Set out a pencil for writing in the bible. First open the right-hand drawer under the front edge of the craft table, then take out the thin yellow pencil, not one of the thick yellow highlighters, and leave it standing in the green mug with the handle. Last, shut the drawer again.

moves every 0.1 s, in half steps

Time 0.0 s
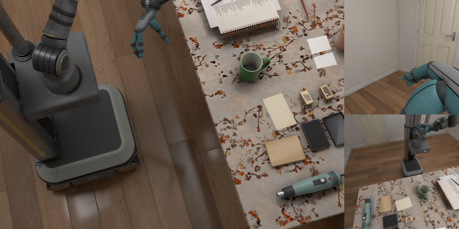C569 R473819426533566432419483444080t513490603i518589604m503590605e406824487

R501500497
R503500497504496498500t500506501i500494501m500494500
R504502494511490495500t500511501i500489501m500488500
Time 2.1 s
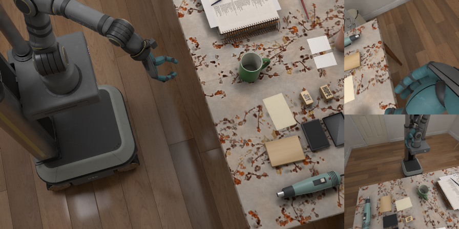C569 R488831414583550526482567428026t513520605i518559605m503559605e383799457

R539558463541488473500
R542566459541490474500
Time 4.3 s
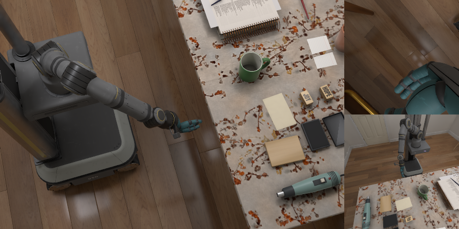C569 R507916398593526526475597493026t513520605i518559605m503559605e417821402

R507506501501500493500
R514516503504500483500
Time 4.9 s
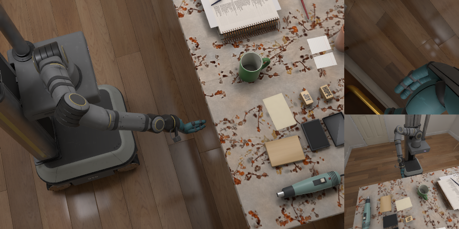C569 R512921400596505528495600499026t513520605i518559605m503559605e409840384

R554512504508502467500
R555508508505502476500
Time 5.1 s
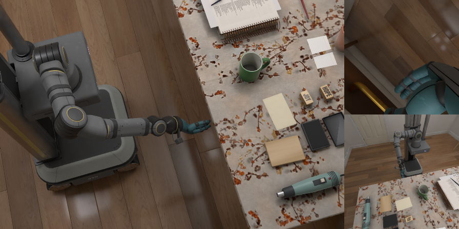C569 R517922400596496527504600501026t513520605i518559605m503559605e405854379

R552506511
R548504513503500492500
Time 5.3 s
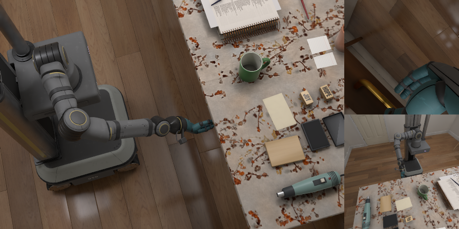C569 R521922401596492527508600502026t513520605i518559605m503559605e406860379

R542502513502500495500
R532500511
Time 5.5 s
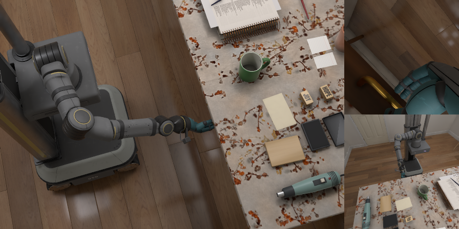C569 R524923401596490527509600503026t513520605i518559605m503559605e409861380

R522500506
hold
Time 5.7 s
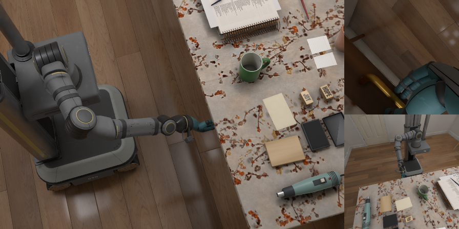C569 R526922402596490527510599503026t513520605i518559605m503559605e411862381

hold
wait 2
Rt500506500i500495500m500495500
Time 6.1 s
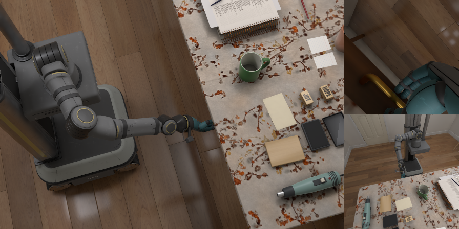C569 R526923402596490527510599503026t513520605i518559605m503559605e411862381

hold
Ri500495500m500494500
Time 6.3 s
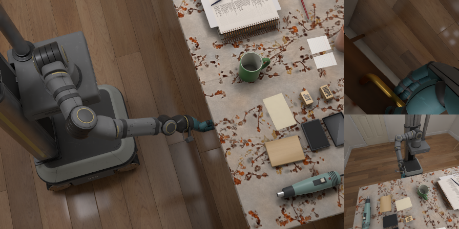C569 R526923402596490527510599503019t513524605i518555605m504556606e411862381

Rt500505500i500495500m500494500
Rt500504500i500495500m500494500
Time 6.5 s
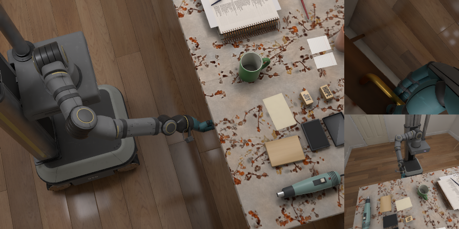C569 R526923402596490527510599503014t513526605i518553605m504553606e411862381

Rt500504500i500494500m500494500
Rt500505500i500494500m500494500
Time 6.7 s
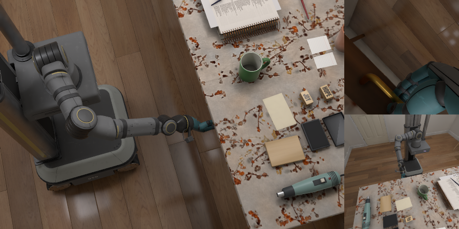C569 R526923402596490527510599503009t513528605i518550606m504549606e411862381

R501500502t499500500i500494500m500494500
Ri500494500m500494500
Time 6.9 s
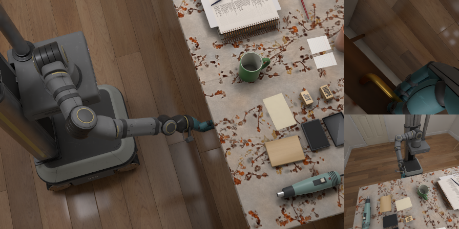C569 R526922402596490527510599503005t513529605i518546606m503546606e411862381

Rt501511496i499494497m500497498
Rt503526488i499486492m500494495
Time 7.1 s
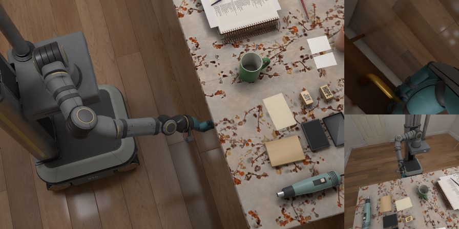C569 R527923402596490527510599503003t513529605i518544606m503544606e411862381

Rt505537479i498479487m501490493
R490500497i497479487m501490493
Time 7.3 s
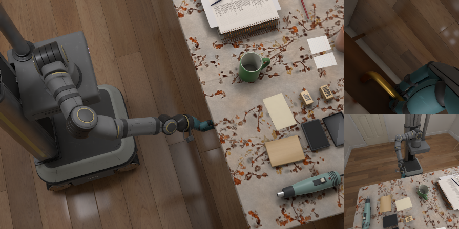C569 R527922403596490527510599503000t513535603i520541603m504540603e412862382

R475502491500500504500t504530482i496483490m500493496
R455502486497500510500i497483490
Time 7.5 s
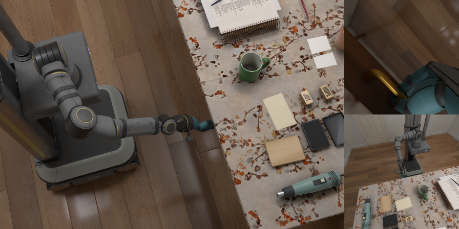C569 R526922402596490527510599503000t512537602i518541603m505539602e411861381

R432502481495500515500
R410502474493500525500t506529482i498482489
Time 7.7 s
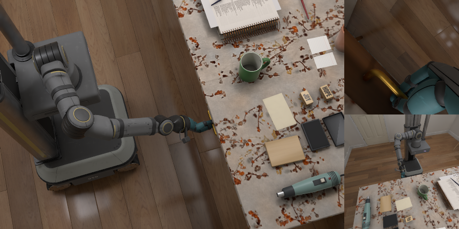C569 R522922401596493527506600502000t512537602i518541603m503539601e408857380

R393502470489500532500i498481489
R381502467489500541500m501495497
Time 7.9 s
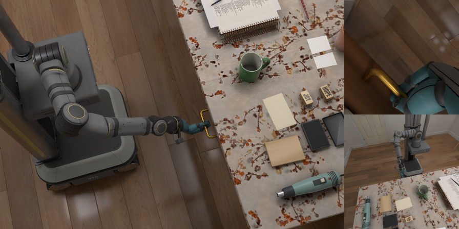C569 R514922399596502527499600499000t512538602i518541603m503538601e406848380

R373502465488500544500
R370502462487500547500
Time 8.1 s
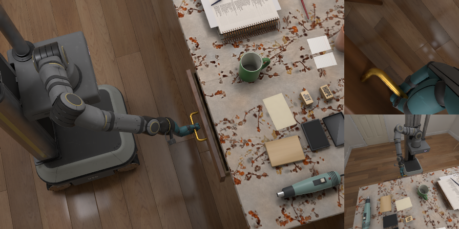C569 R504922396595514527487599496000t511539602i518540603m503538601e406835385

R372500462487502547500m501494497
R374498461487502547500t506528482
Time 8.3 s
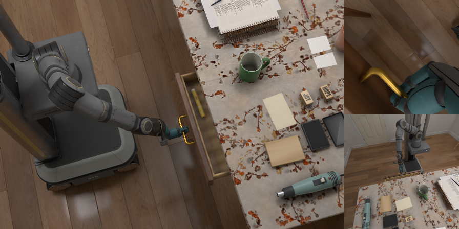C569 R493923393593527527474596492000t512539602i517540603m503538602e408823394

R376496460486502545500
R376496460486502545500
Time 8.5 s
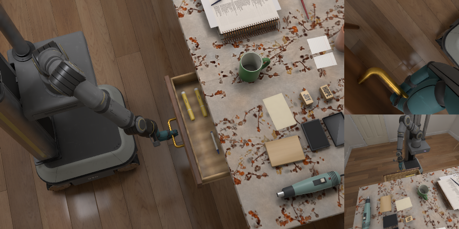C569 R486923391590536526465593490000t513539602i518541604m505539602e410816402

R376496460487502547500e501452571
R381496462488502544500e498464559
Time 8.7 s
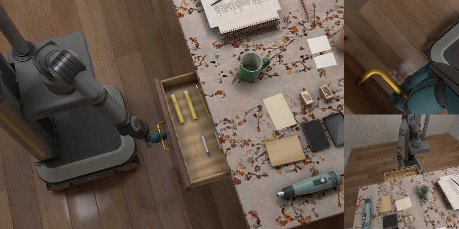C569 R473923388583551523451586486000t513539602i518542604m505539602e410812408

R389498466490500539500
R406498471491500532500
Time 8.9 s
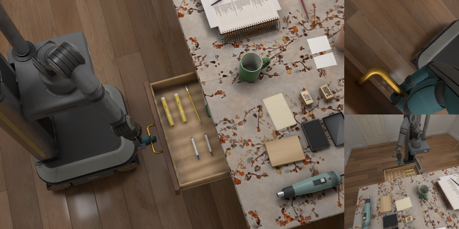C569 R464923385577561521442580484000t513539602i518542604m505539602e410810412

R426498476493500525500
R450496484
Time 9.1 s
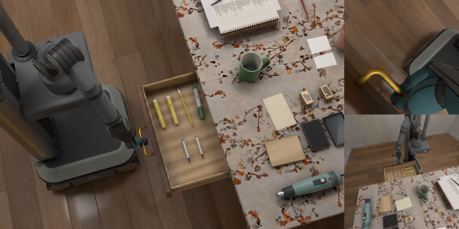C569 R457924383572567520436575482000t513539602i518542604m505539602e409808414

R472498490
hold
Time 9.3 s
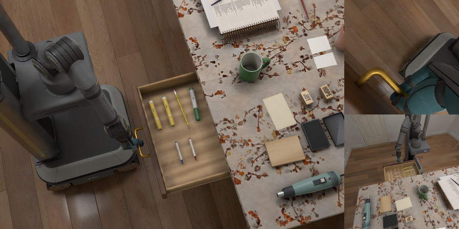C569 R454924382570569520434573482000t513539602i518542604m505539602e409808415

R495498498499500503500
hold
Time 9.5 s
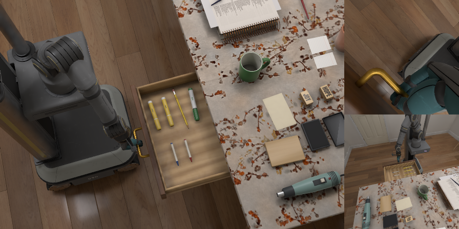C569 R453924382570569519433572482000t513539602i518542604m505539602e409808415

hold
hold
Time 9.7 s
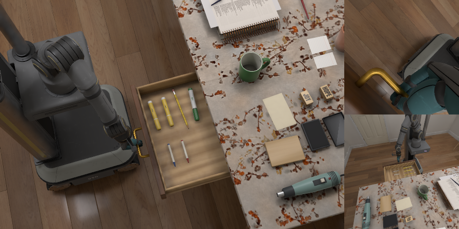C569 R453924382569570519433572481000t513539602i518542604m505539602e409808415

hold
hold
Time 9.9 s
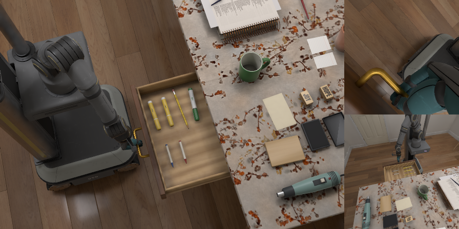C569 R453924382569570519433572481000t513539602i518542604m505539602e409808415

hold
hold
